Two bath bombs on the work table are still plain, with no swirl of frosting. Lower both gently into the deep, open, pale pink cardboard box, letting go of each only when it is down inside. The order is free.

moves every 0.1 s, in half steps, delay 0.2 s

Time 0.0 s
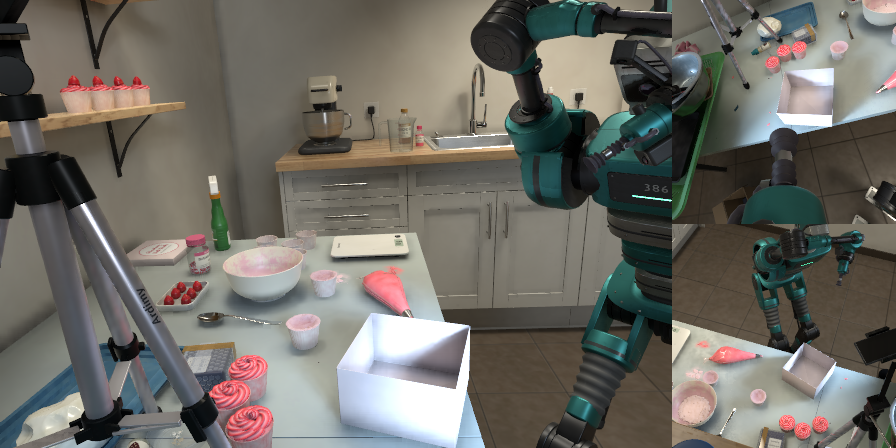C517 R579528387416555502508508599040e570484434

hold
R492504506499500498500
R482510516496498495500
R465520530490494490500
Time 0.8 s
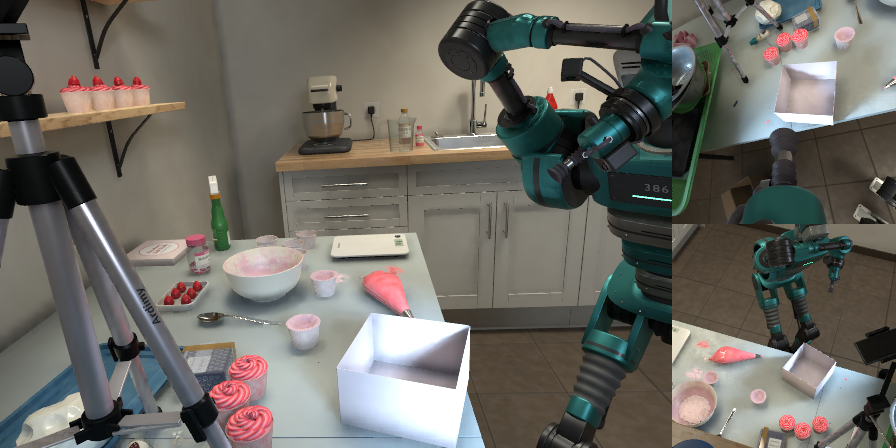C517 R567534396424565491503518598040e554488450

R430536563477488475500e428586639
R429534566475488476500e441614644
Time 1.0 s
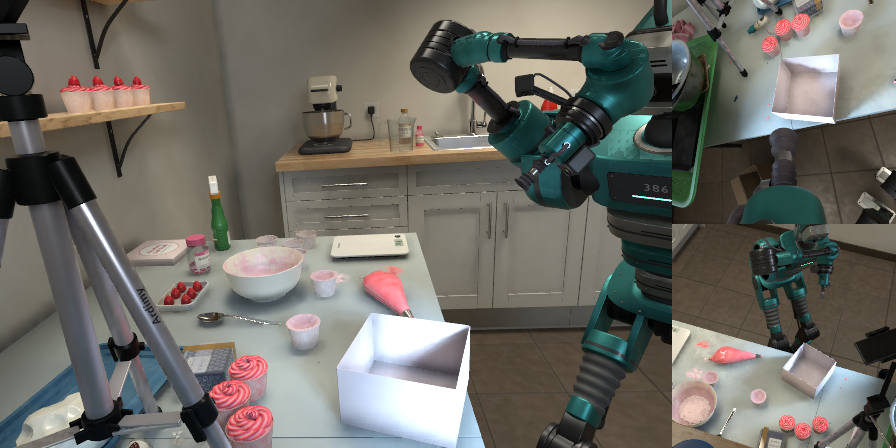C517 R562537401429569484502525597040e550491456

R428534567478490479500e467620652
R427534570487494485500
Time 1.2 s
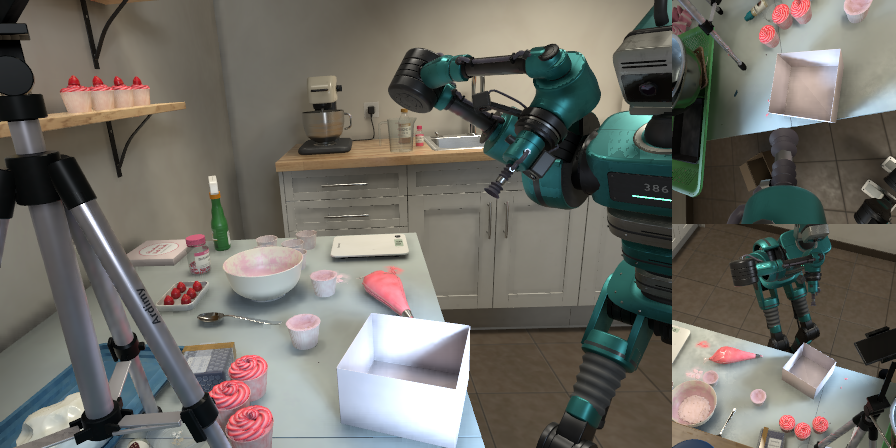C517 R552542410439574471499536593040e538507480

R430532573
R433534575506502501500
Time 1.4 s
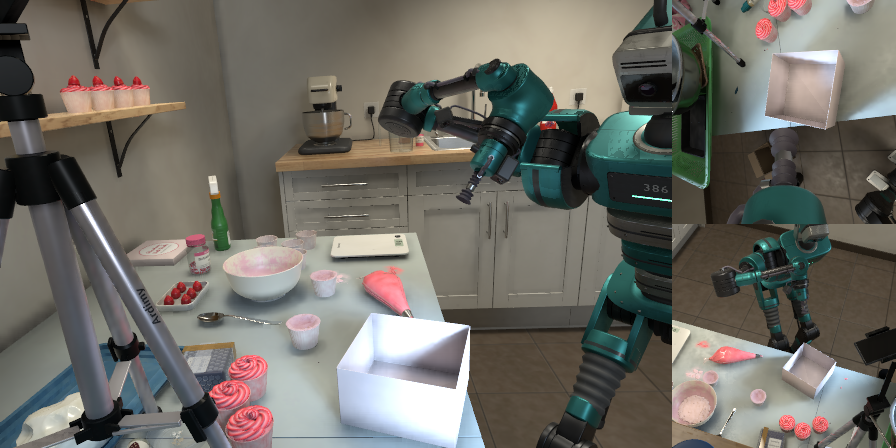C517 R546545416444576466499540591040e537514488

R435534577515506507500
R436534578518508512500
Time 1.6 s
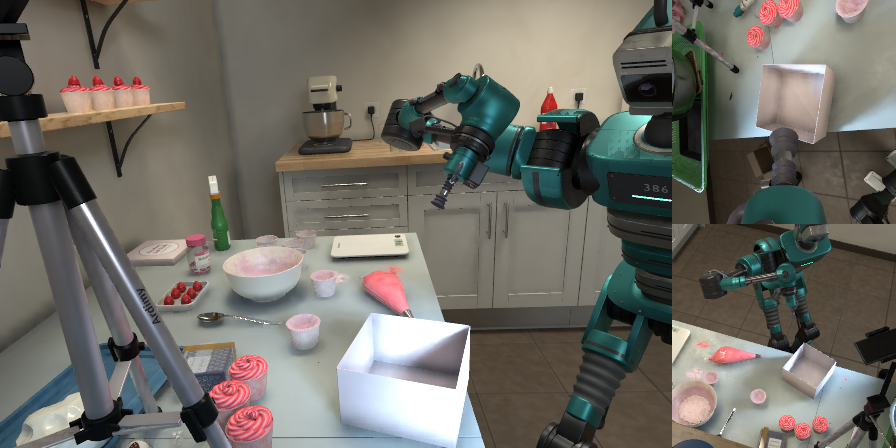C517 R536549426445576466499540592040e541527507

R439534579518508512500
R440534581518508512500
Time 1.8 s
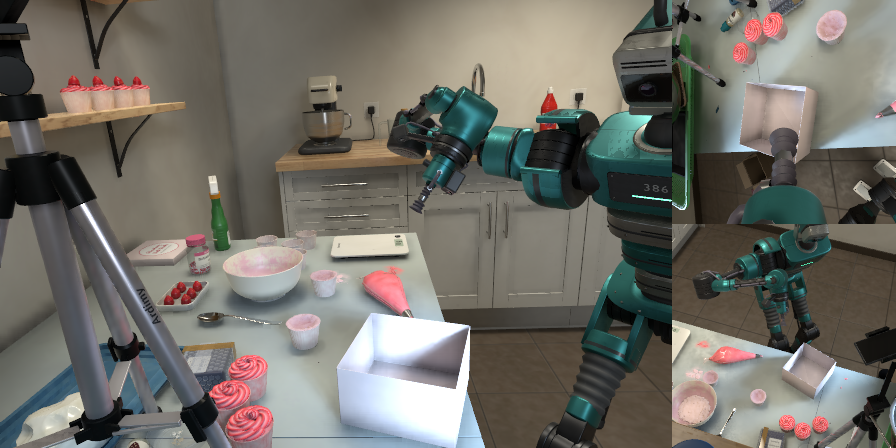C517 R529553435441576473500534594040e545532515

R443534581519510509500
R445534581519510506500
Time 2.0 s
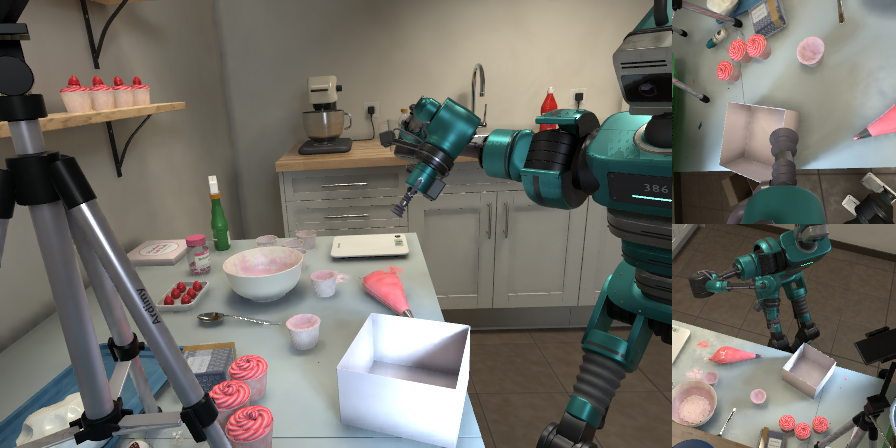C517 R522557444437575480502527596040e550537521

R447536583519508506500e548536539
R449540584518506504500e547536535
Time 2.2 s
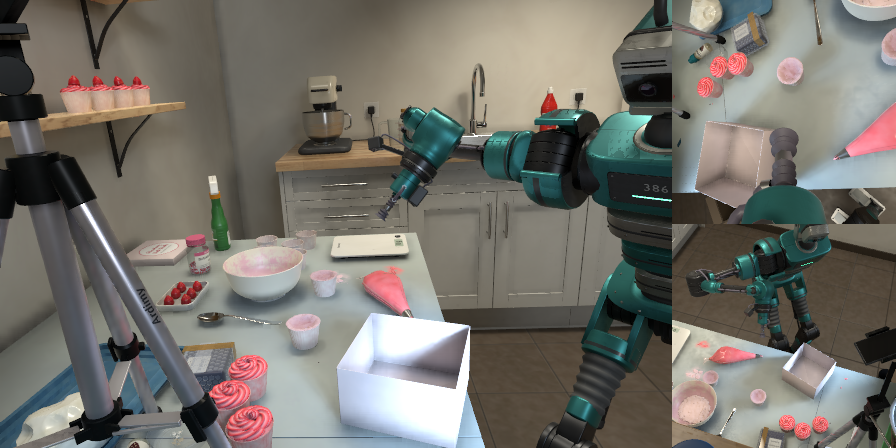C517 R516561453435575488505520598040e555541526

R452544584518506502500e545526532
R455548582519508496500e535520521
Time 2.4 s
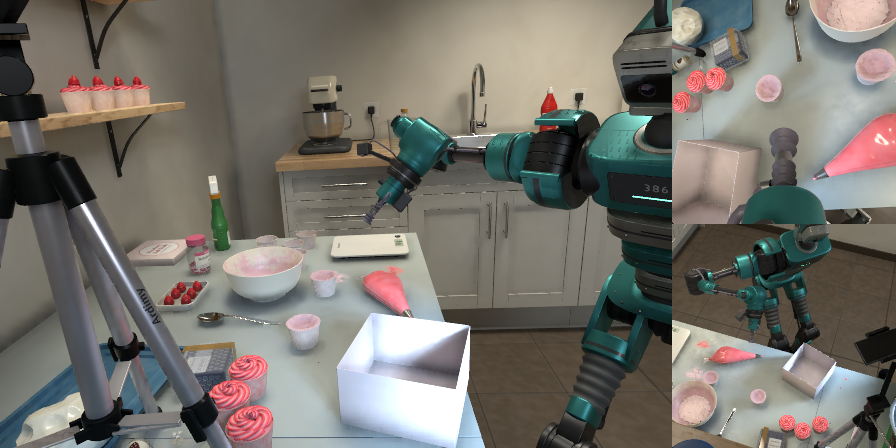C517 R510565462433574494507514599040e561545530

R457552580519508489500
R458556575513506481500
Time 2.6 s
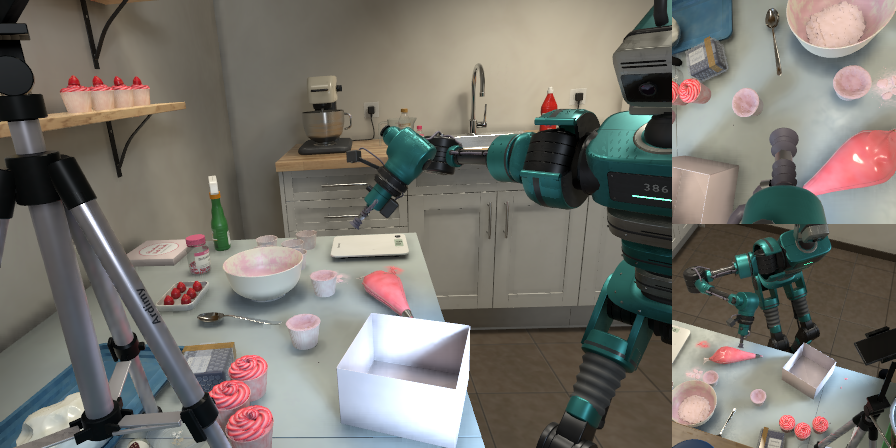C517 R506569469434575500508508599040e563546532

R463562571509504471500
R468564565504504468500
